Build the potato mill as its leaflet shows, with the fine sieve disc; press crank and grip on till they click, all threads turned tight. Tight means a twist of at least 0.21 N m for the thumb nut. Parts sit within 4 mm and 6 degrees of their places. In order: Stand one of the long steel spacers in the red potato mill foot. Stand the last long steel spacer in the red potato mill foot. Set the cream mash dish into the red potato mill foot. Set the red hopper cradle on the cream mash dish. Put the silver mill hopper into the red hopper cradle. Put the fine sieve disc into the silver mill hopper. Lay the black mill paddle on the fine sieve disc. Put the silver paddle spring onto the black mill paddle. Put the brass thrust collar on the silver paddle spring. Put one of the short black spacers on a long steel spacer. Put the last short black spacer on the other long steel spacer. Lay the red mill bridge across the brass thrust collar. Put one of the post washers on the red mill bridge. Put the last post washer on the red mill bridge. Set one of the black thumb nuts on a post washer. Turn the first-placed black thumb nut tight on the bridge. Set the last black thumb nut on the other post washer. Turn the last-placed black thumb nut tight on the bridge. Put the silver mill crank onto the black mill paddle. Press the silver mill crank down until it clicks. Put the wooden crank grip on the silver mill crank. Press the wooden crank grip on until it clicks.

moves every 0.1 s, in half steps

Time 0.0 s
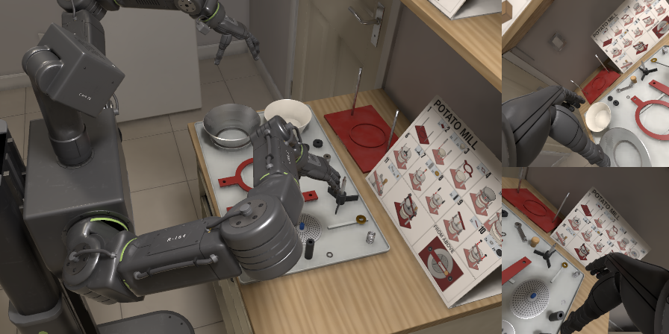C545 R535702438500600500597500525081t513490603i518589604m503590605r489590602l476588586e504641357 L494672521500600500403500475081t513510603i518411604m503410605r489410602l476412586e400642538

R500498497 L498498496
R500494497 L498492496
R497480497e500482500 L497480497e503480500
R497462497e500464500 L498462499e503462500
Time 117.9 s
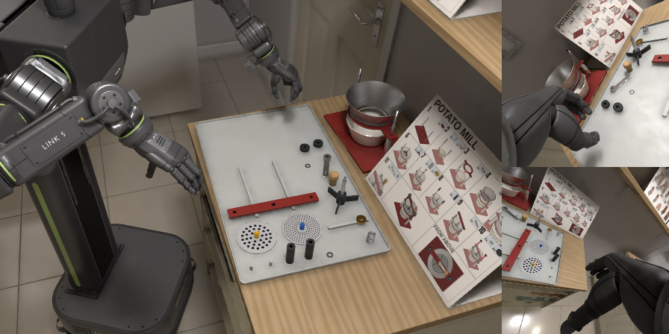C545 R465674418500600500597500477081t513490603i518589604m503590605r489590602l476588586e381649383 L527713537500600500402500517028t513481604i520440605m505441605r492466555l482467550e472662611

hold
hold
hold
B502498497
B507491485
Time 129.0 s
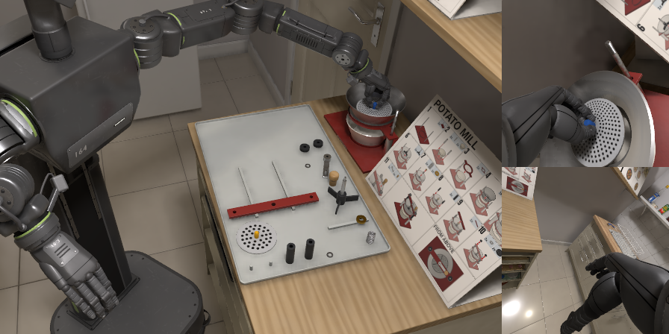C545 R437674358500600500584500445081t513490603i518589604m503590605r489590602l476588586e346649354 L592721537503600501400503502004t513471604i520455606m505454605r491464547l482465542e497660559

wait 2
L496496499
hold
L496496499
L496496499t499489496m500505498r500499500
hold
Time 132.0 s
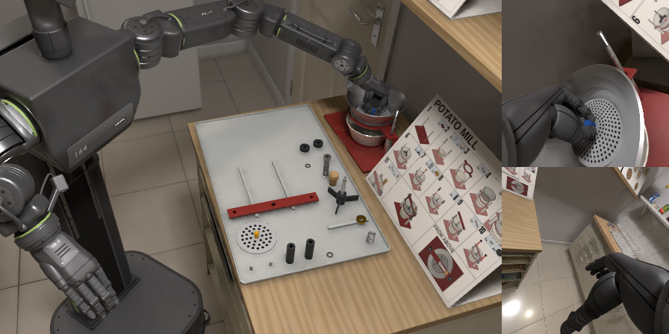C545 R437674358500600500584500445081t513490603i518589604m503590605r489590602l476588586e346649354 L592726536503600500400503502004t512471604i520455605m505454605r491464547l482465542e498662558

L495502503
L495504503
L498506501
L498508499
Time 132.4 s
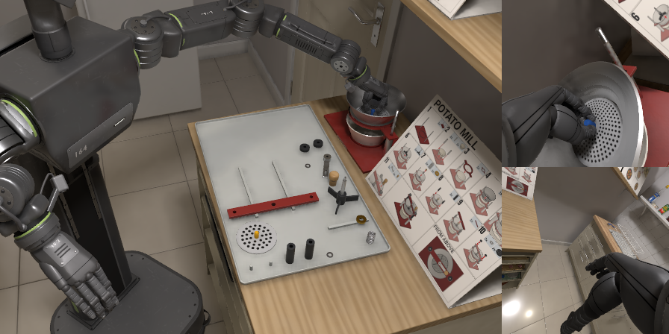C545 R437674358500600500584500445081t513490603i518589604m503590605r489590602l476588586e346649354 L592727537503600500400503502004t513471604i520455605m505454605r491464547l482465542e498662558

L498508499
hold
hold
hold
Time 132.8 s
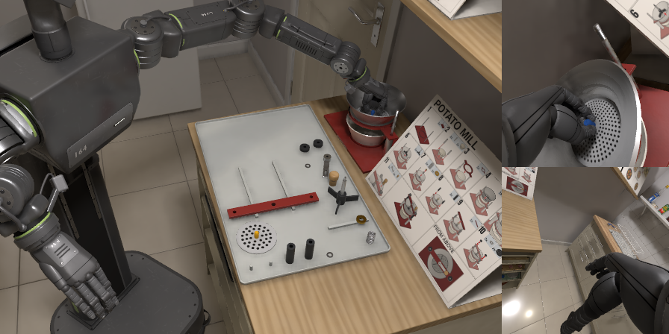C545 R437674358500600500584500445081t513490603i518589604m503590605r489590602l476588586e346649354 L592728537503600500400503502004t513471604i520455605m505454605r491464547l482465542e498662558

hold
Lt501493498i499503499m500503498
L498498499t500499500i500501500m500501500
Lt500501500i500499500m500499500
L498494499t500502500i500499500m500499500
L498476499t500502500i500498500m500498500
L495454495t500502500i500497500m500497500
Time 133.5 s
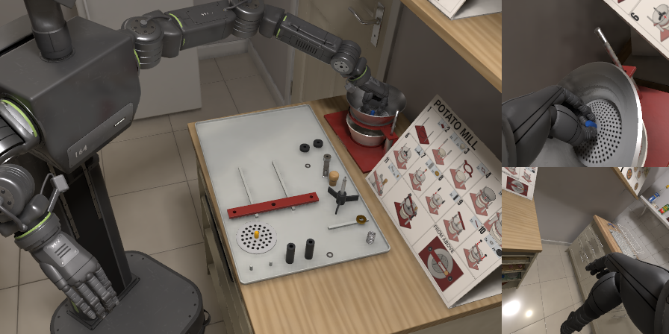C545 R437674358500600500584500445081t513490603i518589604m503590605r489590602l476588586e346649354 L592726536503600500400503502009t513474605i521453606m506451606r491464547l482465542e498662558

L487426480500504500500t500507500i500490500m500492500r500501502l500500501
L478410459500510500500t500508500i499489500m500490500l500501504
L467414431500514500500t500505500r500502505l500501503
L459430410499516502500m500496500r500501503l501501505
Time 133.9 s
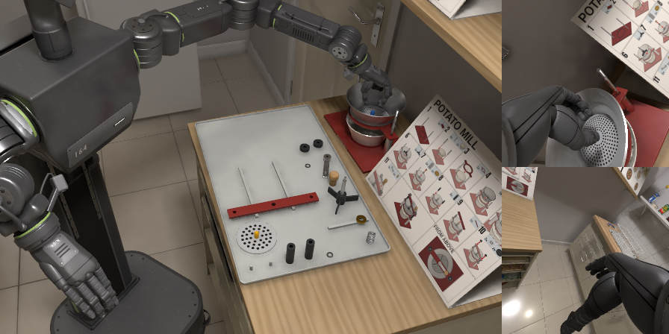C545 R437674358500600500584500445081t513490603i518589604m503590605r489590602l476588586e346649354 L588712528503600500400503508026t513480605i520442606m506442605r492465551l482466546e495658561

L452452395501518502500
L449472386501520502500r500500502l501501503
L448488382499520502500l500501502
L446500381499520502500l500500501
